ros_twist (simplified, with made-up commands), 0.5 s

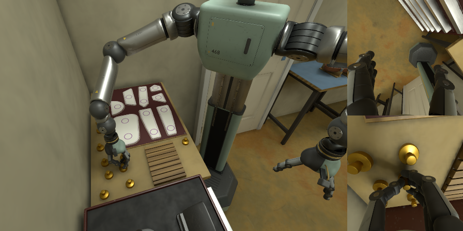R 549 -302 885, 8 21 -98, -75 66 8, 5, tips 0 -10 144, 23 0 145, 0 13 146, -23 7 146. L 380 381 1115, -1 0 -100, 0 -100 0, 126, tips 0 76 145, 23 -74 147, 0 -74 147, -23 -74 147. Base. Camera 866 166 1676, -64 -37 -67, -51 86 2

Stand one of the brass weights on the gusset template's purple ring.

right_twist: {linear: {x: -0.025, y: -0.007, z: 0.059}, angular: {x: 0.00, y: 0.01, z: 0.02}}
right_gripper: {position: 0.000}
right_thumb: {thumb_x: 0.000, thumb_y: 0.003, thumb_z: -0.002}
right_index: {index_x: 0.000, index_y: -0.004, index_z: -0.003}
right_middle: {middle_x: 0.000, middle_y: -0.004, middle_z: -0.002}
right_ring: {ring_x: 0.000, ring_y: -0.005, ring_z: -0.002}
left_twist: {linear: {x: 0.000, y: 0.000, z: 0.000}, angular: {x: 0.00, y: 0.00, z: 0.00}}
left_gripper: {position: 0.126}
left_thumb: {thumb_x: 0.000, thumb_y: 0.000, thumb_z: 0.000}
left_index: {index_x: 0.000, index_y: 0.000, index_z: 0.000}
left_middle: {middle_x: 0.000, middle_y: 0.000, middle_z: 0.000}
left_ring: {ring_x: 0.000, ring_y: 0.000, ring_z: 0.000}
cmd_vel: {linear: {x: 0.000, y: 0.000}, angular: {z: 0.000}}
